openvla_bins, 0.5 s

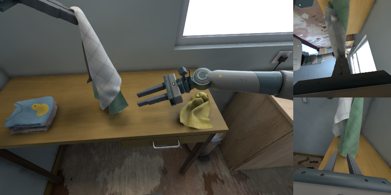R -27 7 607, -93 30 23, -8 -75 66, 40. L -187 -208 372, 88 26 40, -8 -75 66, 2. Base. Head -5 49. Camera 1419, 0 -66 -75

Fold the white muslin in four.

85 145 137 128 128 128 79 127 128 128 128 128 128 0 128 128 128 128 128
